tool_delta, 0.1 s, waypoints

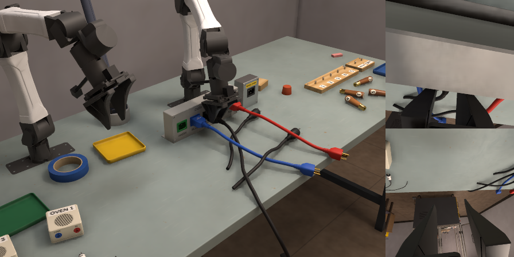R -210 502 935, 50 81 -30, 51 1 86, 52. L 55 661 1232, 14 97 -18, 76 1 65, 33. Camera 713, -1 49 87, 100 3 0

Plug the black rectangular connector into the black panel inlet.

R500499500500500502500 L501500500500500500490
